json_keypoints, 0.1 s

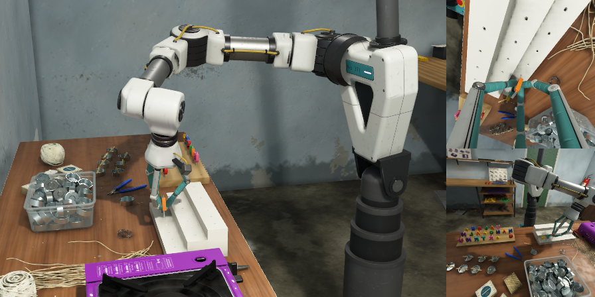R 574 -102 65, -3 -36 -93, 99 -12 2, 4, tips 0 -15 199, 4 3 199, -4 2 199. Base. Camera 894 1190 647, -33 -89 -31, -94 35 0
{"arm": {"points": [577.6, -58.3, 176.3, 562.5, -100.5, 64.4, 586.1, -103.3, 64.8], "thumb": [0.0, -15.0, 198.7], "index": [4.4, 2.5, 199.1], "middle": [-4.1, 2.3, 199.2]}, "base": [0.0, 0.0, 0.000]}

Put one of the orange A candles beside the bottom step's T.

{"arm": {"points": [576.6, -58.4, 170.1, 561.7, -100.7, 58.1, 586.1, -103.6, 58.6], "thumb": [0.0, -4.4, 195.4], "index": [-8.3, -4.8, 193.0], "middle": [10.0, -5.9, 192.8]}}
